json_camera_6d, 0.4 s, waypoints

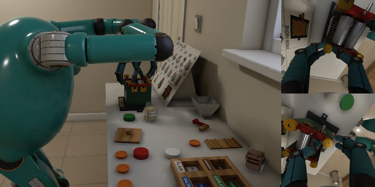R -56 -58 1218, 0 94 34, -77 21 -60, 38, tips 0 -28 146, 12 27 147, -12 27 147. L 24 -92 1327, -5 96 29, -92 7 -38, 16, tips 0 19 145, 12 -16 147, -12 -13 146. Base. Camera 1284, 2 -95 -32
{"right": {"position": [-0.056, -0.058, 1.218], "rotation": [0.637, 0.258, -0.726, -0.771, 0.215, -0.600], "gripper": 0.038, "thumb": [0.000, -0.028, 0.146], "index": [0.012, 0.027, 0.147], "middle": [-0.012, 0.027, 0.147]}, "left": {"position": [0.024, -0.092, 1.327], "rotation": [0.386, 0.285, -0.878, -0.921, 0.067, -0.383], "gripper": 0.016, "thumb": [0.000, 0.019, 0.145], "index": [0.012, -0.016, 0.147], "middle": [-0.012, -0.013, 0.146]}, "base": [0.000, 0.000, 0.000]}

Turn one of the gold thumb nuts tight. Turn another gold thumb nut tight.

{"right": {"position": [-0.046, -0.079, 1.203], "rotation": [0.969, 0.060, -0.239, -0.246, 0.306, -0.920], "gripper": 0.039, "thumb": [0.000, -0.029, 0.146], "index": [0.012, 0.028, 0.147], "middle": [-0.012, 0.028, 0.147]}, "left": {"position": [0.019, -0.118, 1.324], "rotation": [0.923, 0.165, -0.347, -0.381, 0.276, -0.883], "gripper": 0.036, "thumb": [0.000, 0.028, 0.145], "index": [0.012, -0.026, 0.146], "middle": [-0.012, -0.026, 0.146]}, "base": [0.000, 0.000, 0.000]}
